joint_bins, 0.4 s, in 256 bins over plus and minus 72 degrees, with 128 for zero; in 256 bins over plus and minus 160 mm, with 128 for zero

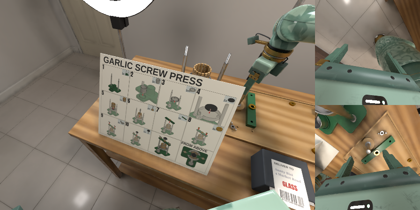R joints -46 107 48 101 126 -95 28, 460 -448 943, 1 0 -100, 41 -91 1, 86. L joints -35 31 7 125 56 -95 41, 193 363 656, 0 0 -100, 0 -100 0, 110. Torso joints 274. Base. Camera 167 -18 1303, 61 -14 -78, -23 -97 0

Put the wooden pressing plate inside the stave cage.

120 131 126 125 122 139 122 86 128 128 128 128 128 128 128 255 128 128 128 128
